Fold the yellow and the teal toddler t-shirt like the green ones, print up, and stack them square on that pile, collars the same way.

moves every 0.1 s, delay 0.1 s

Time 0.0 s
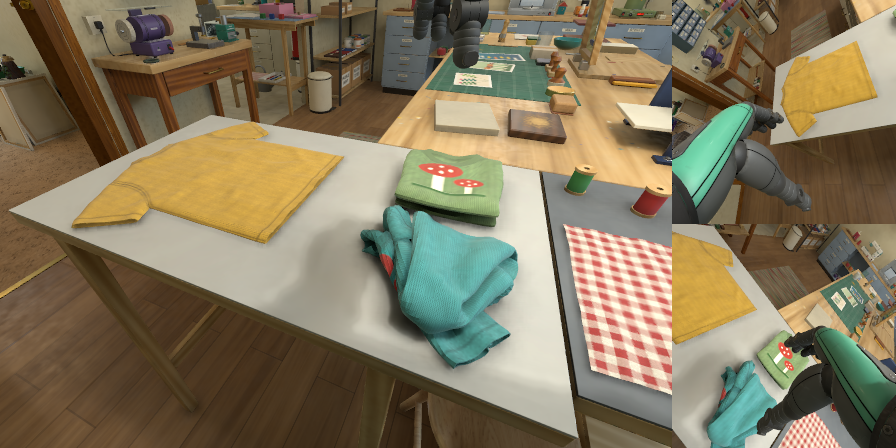C539 R522510320499600499501501600096t515488623i521606624m504606625r487607622l472604602e594496265 L417496296500600500499500400096t515512623i521394624m504394625r487393622l472396602e382499213 E501522

hold
R500497499 L500497499
R500490498e499497502 L500491498e500492497
R500482497501500500500e498491502 L500483497501500500500e500482494
R500476497e498484499 L500476496e500473491
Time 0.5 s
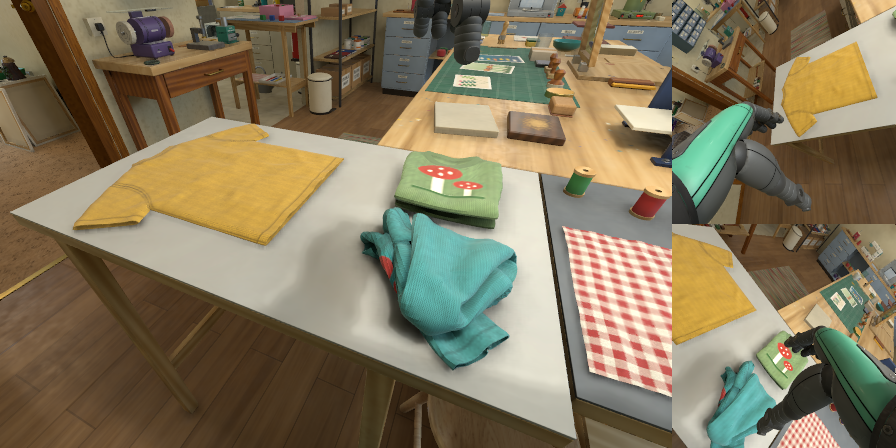C538 R522509320499600499501501600096t515488623i521606624m504606625r487607622l472604602e593498266 L417495296500600500499500400096t515512623i521394624m504394625r487393622l472396602e383500214 E501522

R500473497e497480498 L500473496e502469492
R500471498e495479497 L500471498e503467493
R500475500500500500500e496479497 L500475500e503469493
R500478501e497479496 L500478501e501472494
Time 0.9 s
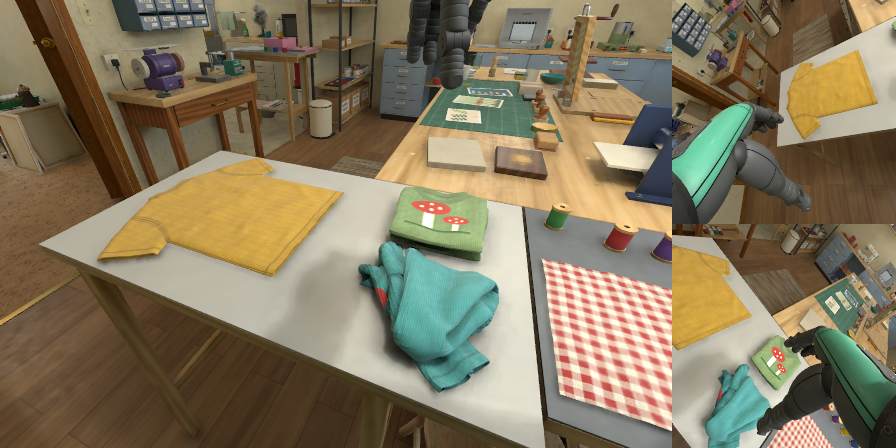C535 R522510326499600500502500600096t515488623i521606624m504606625r487607622l472604602e592503272 L417497302500600501499501400096t515512623i521394624m504394625r487393622l472396602e384501217 E501522

R500479501e498479495 L500479501e501473494
R500478500e498479495 L500478500e501473494
R500479500e498480496 L500479500e501474495
R500480500e498480496 L500479501e501474495
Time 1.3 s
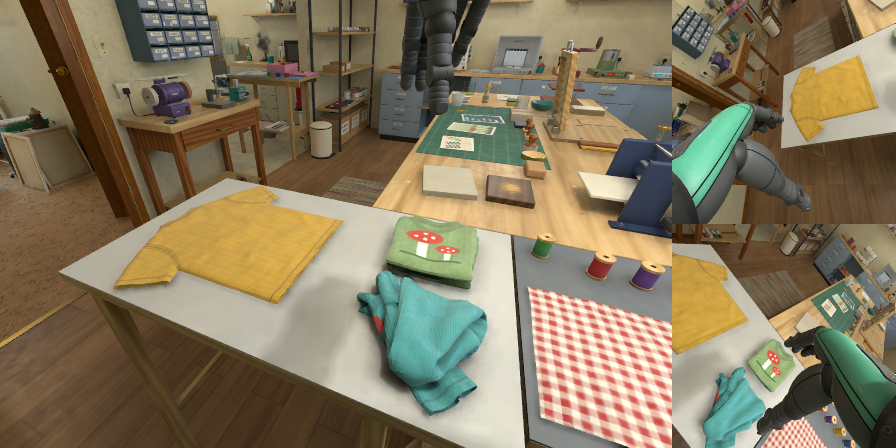C532 R522513332499600500502500600096t515488623i521606624m504606625r487607622l472604602e591506276 L417500307500600501499501400096t515512623i521394624m504394625r487393622l472396602e385501220 E501522

R500480501e497480496 L500479501e501474495
R500479501e497479496 L500479501e501474496
R500479501e497480496 L500479501e501474496
R500480501e497480497 L500481501e501474497
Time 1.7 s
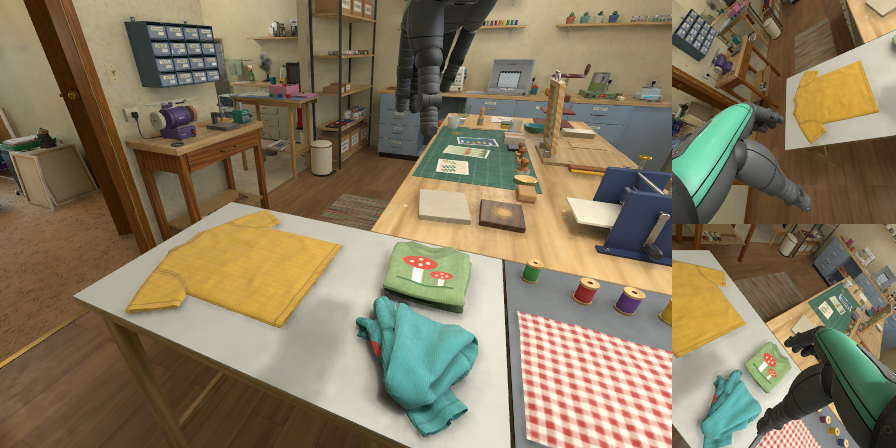C529 R522516337499600500502500600096t515488623i521606624m504606625r487607622l472604602e590509279 L418502313500600501499501400096t515512623i521394624m504394625r487393622l472396602e385501223 E501522

R500484502499500500500e498482497 L500483501e500476497
R500488502e500484498 L500487502500500500500e499480498
Re500493500 L500494502e499488500
R500500501 L500499502e499496501
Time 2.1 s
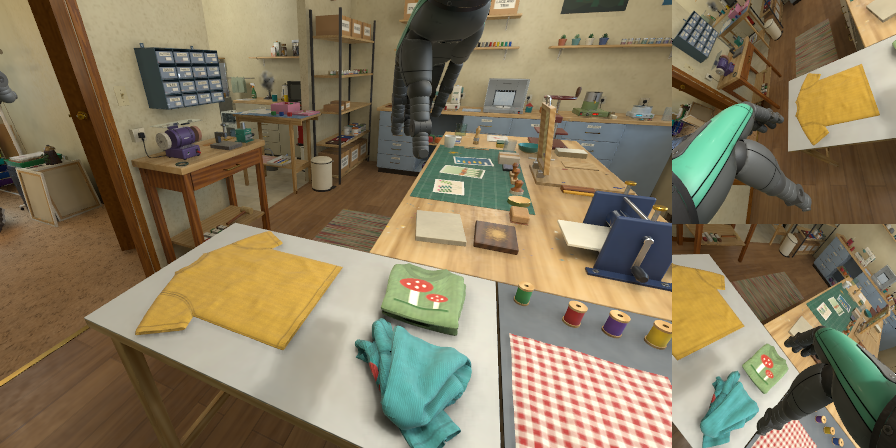C527 R522520342499600500501500600096t515488623i521606624m504606625r487607622l472604602e589511282 L418506318500600501499501400096t515512623i521394624m504394625r487393622l472396602e385501227 E501522

Le500501502
L500499500500500500500
hold
hold
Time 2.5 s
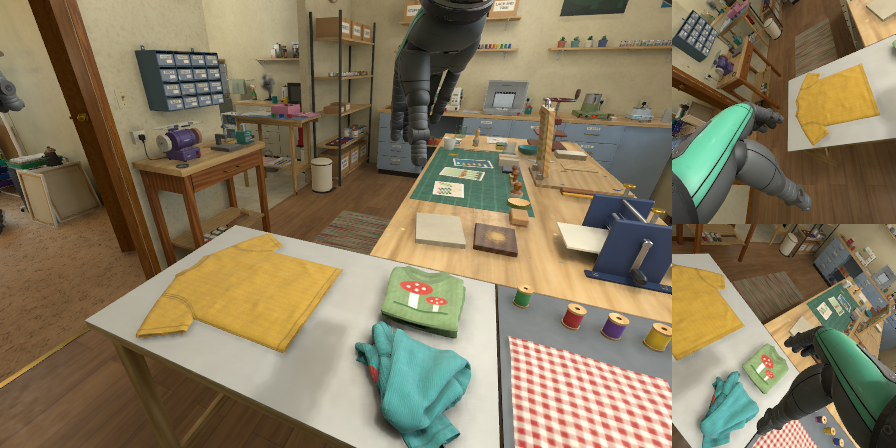C527 R523521342499600499502501600096t515488623i521606624m504606625r487607622l472604602e589512282 L418507318500600500499500400096t515512623i521394624m504394625r487393622l472396602e385501227 E501522

R500498499 E510503
E532509
E564519
E598528
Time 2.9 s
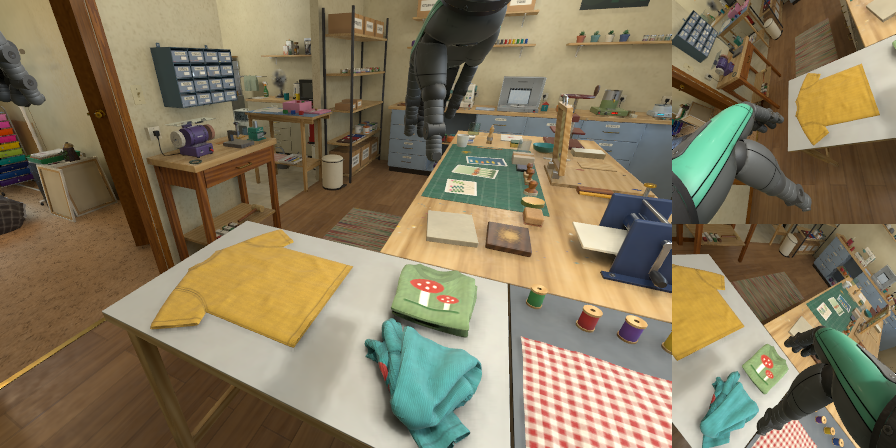C528 R530520341499600500508500600096t515488623i521606624m504606625r487607622l472604602e592511277 L423506323500600501493501400096t515512623i521394624m504394625r487393622l472396602e385500234 E505523

E628537
E649543
E659546
E656545
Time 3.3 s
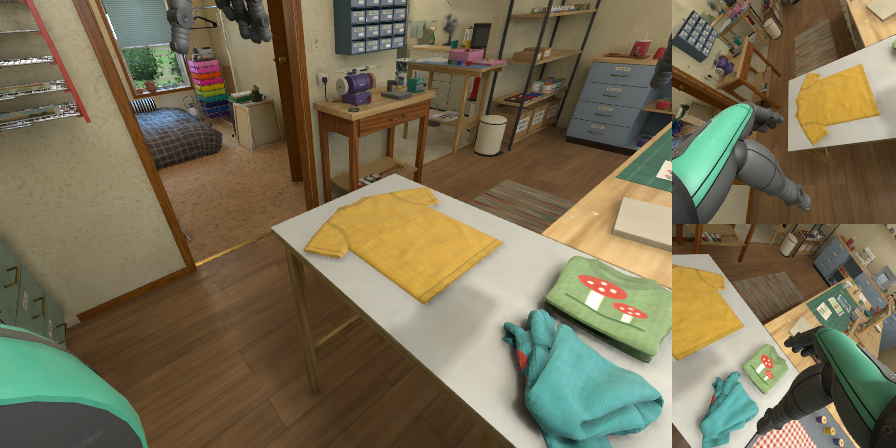C536 R582517313499600500556500583096t515488623i521606624m504606625r487607622l472604602e606508227 L481503349500600501445501416096t515512623i521394624m504394625r487393622l472396602e404497291 E534531

E643541
E619535
E586525
E550515
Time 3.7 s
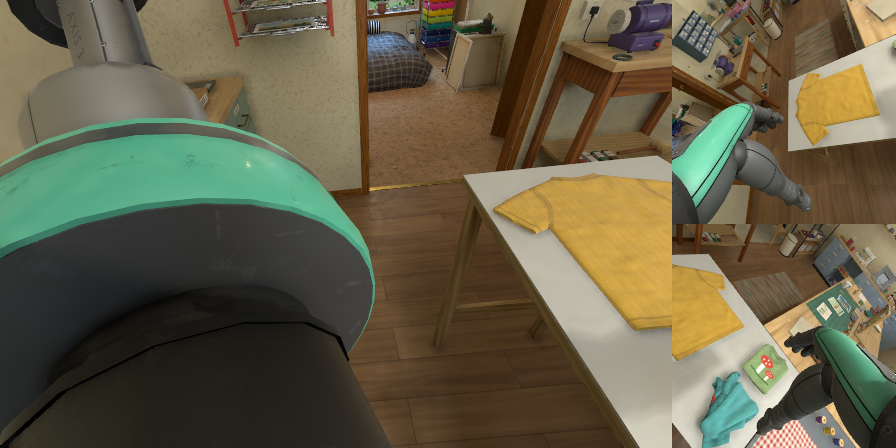C543 R616514256499600500592500539096t515488623i521606624m504606625r487607622l472604602e588506171 L552500342500600501408501460096t515512623i521394624m504394625r487393622l472396602e455495335 E567541

hold
hold
hold
hold
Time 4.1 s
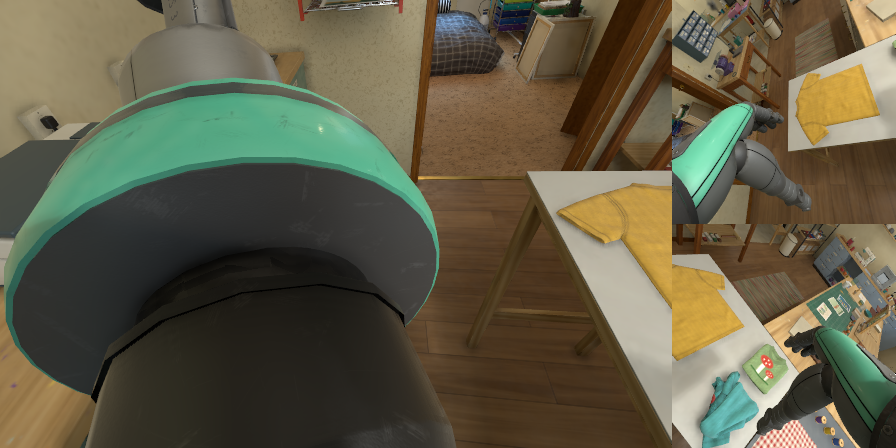C544 R618514242499600500596500527096t515488623i521606624m504606625r487607622l472604602e581505161 L565500335500600501404501472096t515512623i521394624m504394625r487393622l472396602e468494340 E574543

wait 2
E497500
E481501
E454502
E420503
E388504
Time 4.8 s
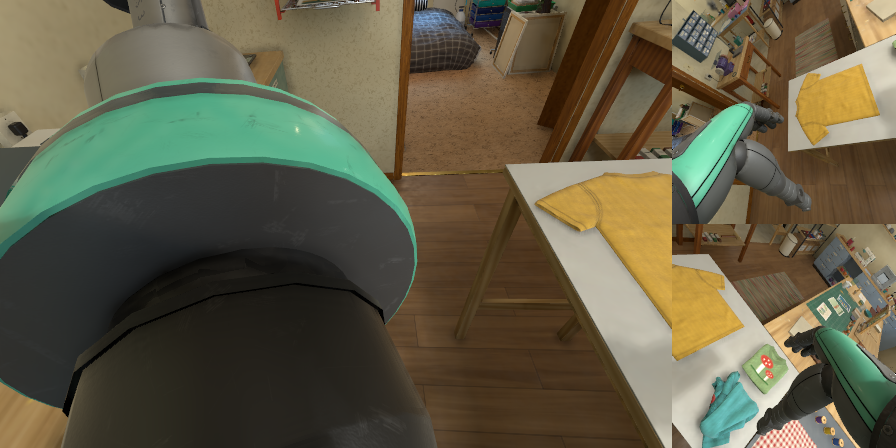C545 R617514253499600500593500536096t515488623i521606624m504606625r487607622l472604602e587505169 L555500341500600501407501463096t515512623i521394624m504394625r487393622l472396602e458494337 E569543

E362505
E346506
E341506
E347506
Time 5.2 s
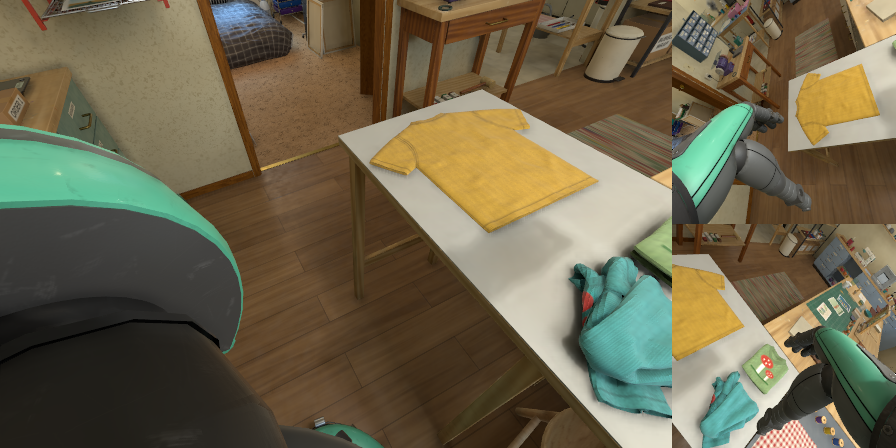C549 R587512311499600500560500580096t515488623i521606624m504606625r487607622l472604602e606503223 L487498353500600501441501419096t515512623i521394624m504394625r487393622l472396602e408492298 E537544

E365505
E392504
E426503
hold
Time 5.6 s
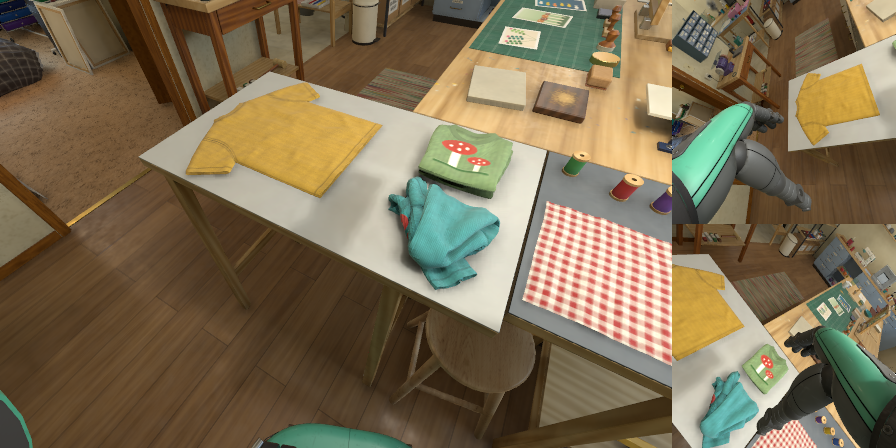C551 R531511344499600500509500600096t515488623i521606624m504606625r487607622l472604602e593503279 L425497328500600501491501400096t515512623i521394624m504394625r487393622l472396602e386492239 E506546

hold
hold
hold
hold
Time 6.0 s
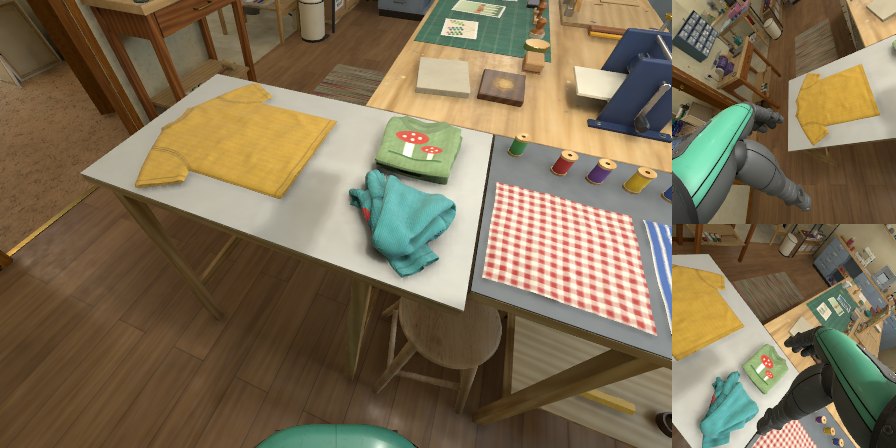C551 R520511346499600500500500600096t515488623i521606624m504606625r487607622l472604602e588502288 L416497320500600501501501400096t515512623i521394624m504394625r487393622l472396602e385491228 E500546

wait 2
B500502499
B502508496
B504516492
L497501501 B507525487
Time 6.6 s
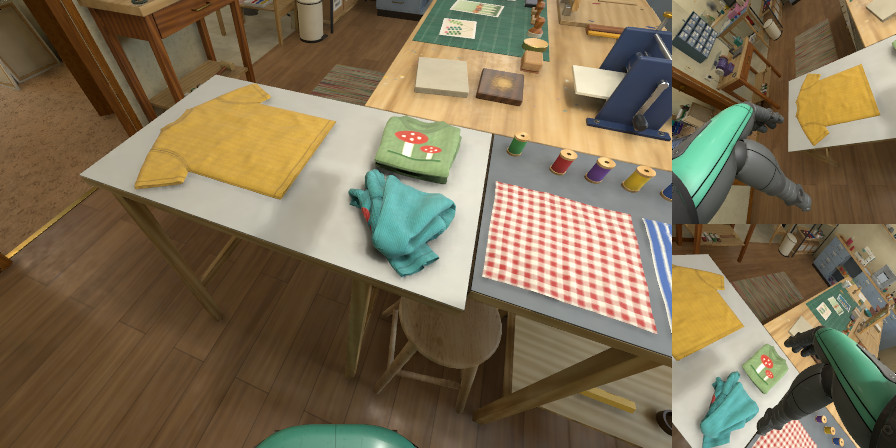C551 R520511346499600500500500600096t515488623i521606624m504606625r487607622l472604602e587502288 L416497320499600501501501400096t515512623i521394624m504394625r487393622l472396602e385492228 E500546

B509534483
B511542479
B512549476
B514555473
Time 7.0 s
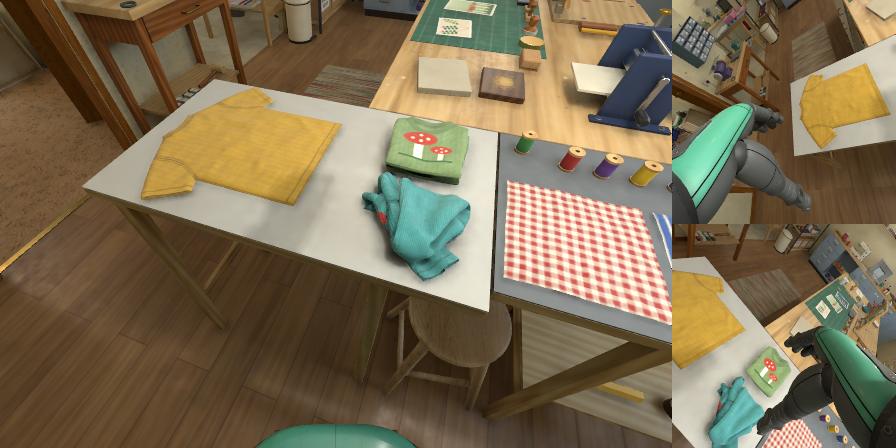C551 R520511346499600500500500600096t515488623i521606624m504606625r487607622l472604602e590502288 L416497320499600501501501400096t515512623i521394624m504394625r487393622l472396602e387491226 E500546

B516560470
B518564467
B519566466
B519569465
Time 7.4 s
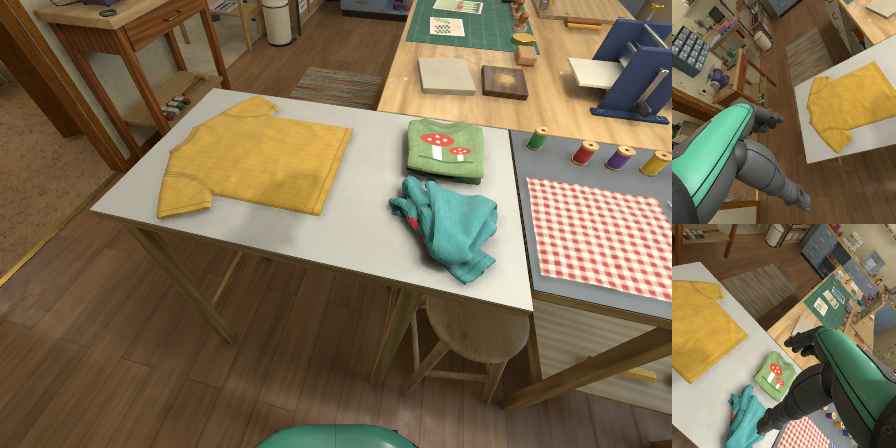C551 R520511346499600500500500600096t515488623i521606624m504606625r487607622l472604602e590502289 L416497320499600501501501400096t515512623i521394624m504394625r487393622l472396602e388491226 E500546

B519569465
B519569465
B518567466
B517565468
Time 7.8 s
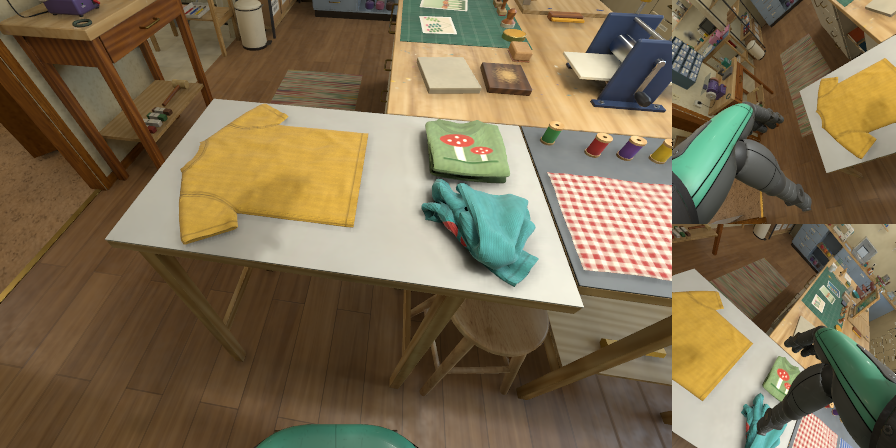C551 R520511346499600500500500600096t515488623i521606624m504606625r487607622l472604602e591502288 L416497320500600501501501400096t515512623i521394624m504394625r487393622l472396602e389491226 E500546

B516561470
B515555472
B513549475
B511542478
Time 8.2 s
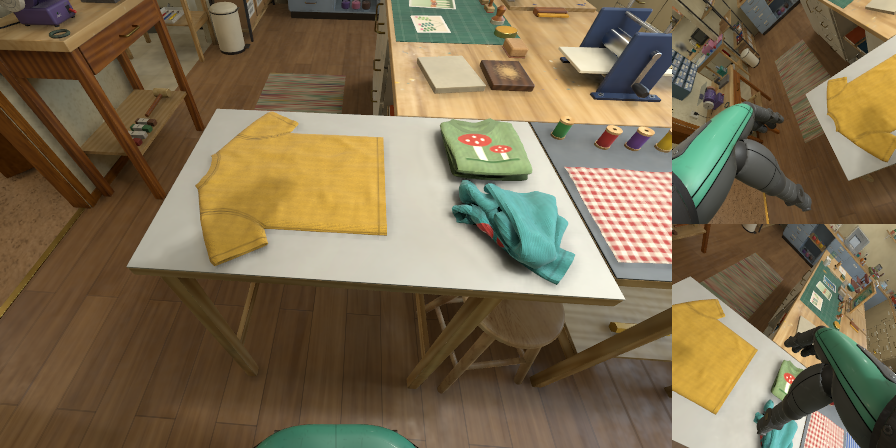C551 R520511346500600500500500600096t515488623i521606624m504606625r487607622l472604602e591502288 L416498320500600501501501400096t515512623i521394624m504394625r487393622l472396602e388491226 E500546

B509535482
B507527486
B505518491
B502509496
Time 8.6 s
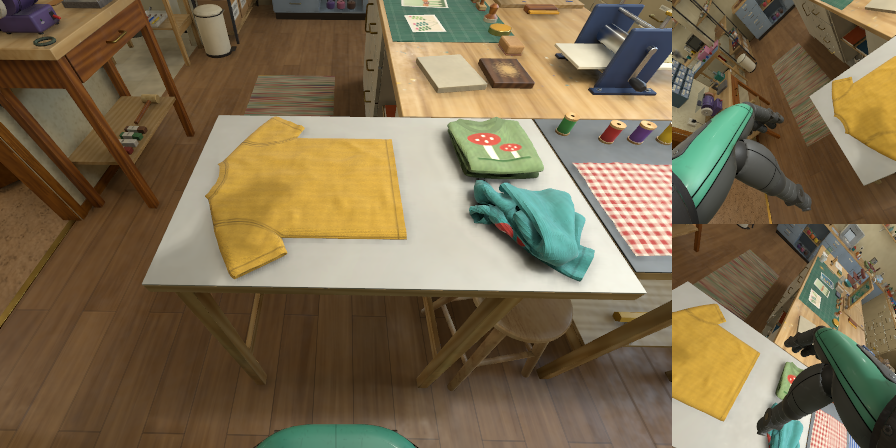C551 R520511346500600500500500600096t515488623i521606624m504606625r487607622l472604602e589502288 L416498320500600500501500400096t515512623i521394624m504394625r487393622l472396602e387491227 E500546

hold
hold
hold
hold
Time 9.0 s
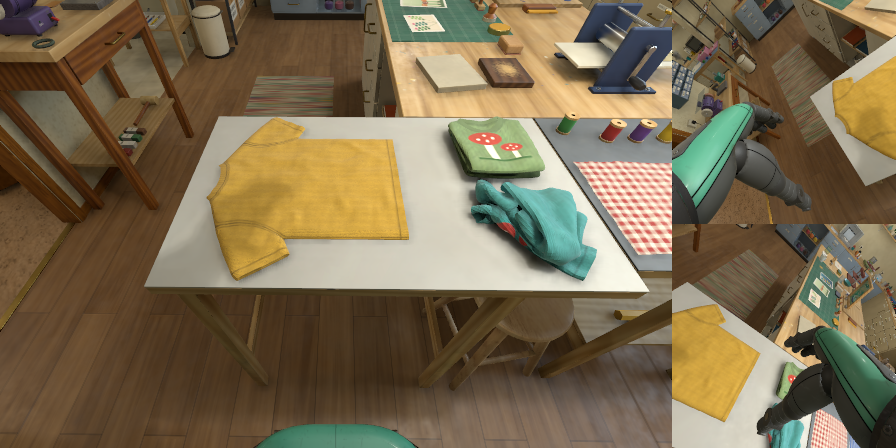C551 R520511346499600500500500600096t515488623i521606624m504606625r487607622l472604602e587502288 L416497320499600501501501400096t515512623i521394624m504394625r487393622l472396602e385491228 E500546

hold
hold
hold
hold
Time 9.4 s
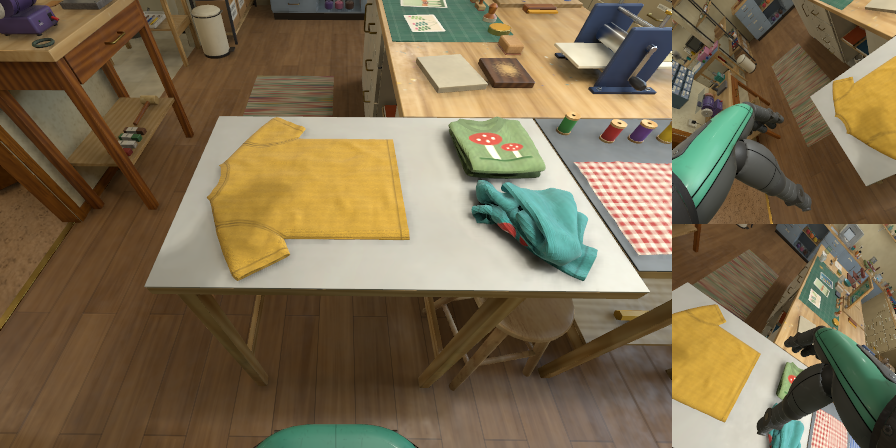C551 R520511346500600500500500600096t515488623i521606624m504606625r487607622l472604602e588502288 L416498320500600501501501400096t515512623i521394624m504394625r487393622l472396602e385491228 E500546

R502504499t500501500i500499500m500499500r500499500l500499500 L506504500500499500500t500499500i500501500m500501500r500501500l500501500
R503510498t500506501i500494501m500493500r500493500l500495503 L511511502t500494501i500506501m500507500r500507500l500505503
R504517498t500511501i500488501m500488500r500488500l500492504 L518519503500498500500t500489501i500512501m500512500r500512500l500508504
R505522498501500500500t500515501i500486501m500488500r500488500 L523524504501497500500t500485501i500514501m500512500r500512500
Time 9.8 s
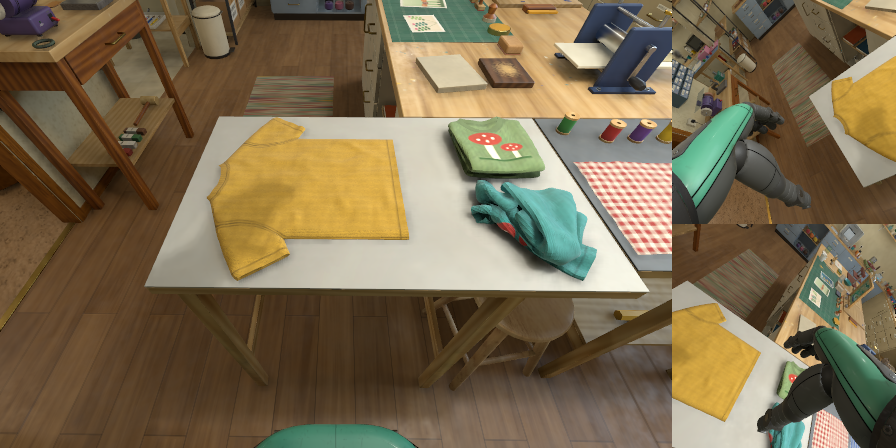C551 R521514346499600500500500600096t515491624i521602625m504602625r488603622l472602604e589503288 L419500321499600501502501400096t515509624i521398625m504398625r488397622l472398604e385491228 E500546

R506527497t500513500i500488500m500488500r500488500l501493503 L527528503501496500500t500487500i500512500m500512500r500512500l501507503
R506529496501500500500t500512500i500489500m500488500r500488500l501494503 L528531503501495500500t500488500i500511500m500512500r500512500l501506503
R506530496501500500500t500513500i500489500m500488500r500488500l500490503 L528533503501495500500t500487500i500511500m500512500r500512500l500510503
R506530496t500514500i500488500m500488500r500488500l500486502 L527534503501496500500t500486500i500512500m500512500r500512500l500514502
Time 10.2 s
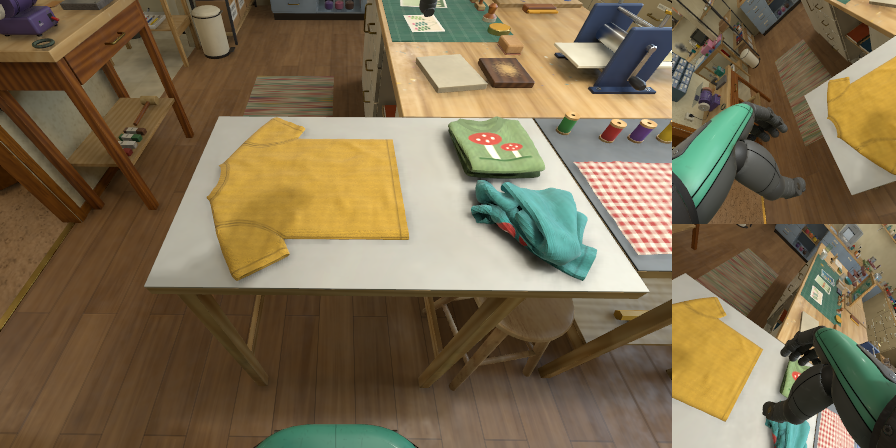C551 R523525345500600501500499600064t515508624i521586625m504587625r488587622l473593608e594509287 L429512322499600502509502400064t515492624i521414625m504413625r488413622l473407608e386491229 E500546

R506531497501500500500t500512500i500488500m500488500r500488500 L526535503501496500500t500488500i500512500m500512500r500512500
R505530497t500501500i500497500m500496500r500494500l500492499 L525535502501495500500t500499500i500503500m500504500r500506500l500508499
R505531497501500500500t501509498i500494499m500497499r500494500l500493499 L524534501500495499500t500491498i500506499m500503499r500506500l500507499
R505531496t500499500i500497500m500498500r500498500l500501500 L523534501500495499500t500501500i500503500m500502500r500502500l500499500
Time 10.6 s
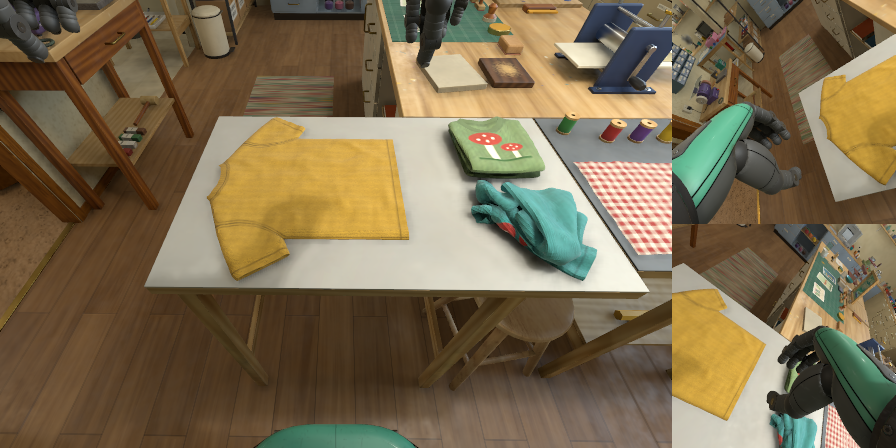C551 R525538343500600502500498600042t515518624i521575626m504576625r488575622l473578609e600515285 L440527324498600503515503401042t515482624i521425626m504424625r488425622l473422609e389487231 E500546

R504531496501500500500t500503500i500496500m500495500r500497500l500497500 L521535501501496500500t500497500i500504500m500505500r500503500l500503500
R504531497t499500501l500497500 L520536500501496500500t500500501r500502500l500503500
R504532496501500500500t501516497i500492498m500497499 L519536499501496500500t501484497i500508498m500503499e510494519
R504531496t500501500i500499500m500499500l500500499 L517535498501495500500t500499500i500501500m500501500l500500499e504502526
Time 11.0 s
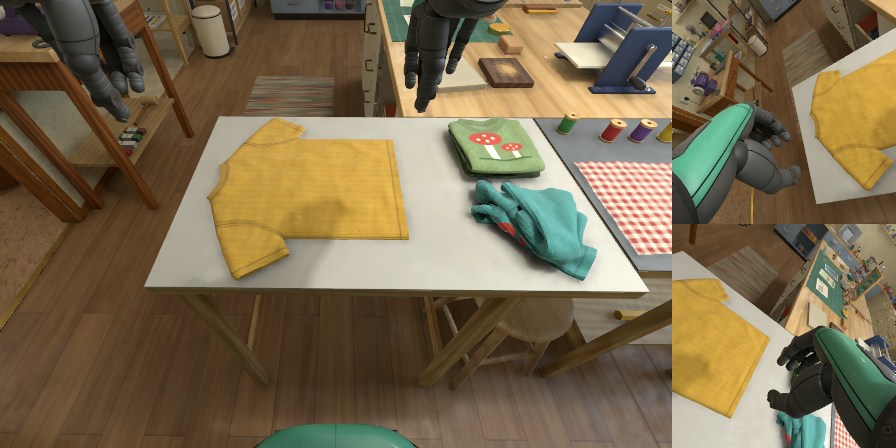C551 R527551342500600504500496600034t515522624i521571625m504571625r488572622l473574609e604520283 L449541324498600504521504402034t515478624i521429625m504429625r488428622l473426609e394481236 E500546

R503532496501499500500t500499500i500501500l500499500 L515536498501495500500t500501500i500499500l500501500e500508530
R502531497 L514536498501495500500e501508531
R502532497501500500500l500499500 L512537497501496500500l500501500e505508531
R503531497 L511536496501496500500e504510531
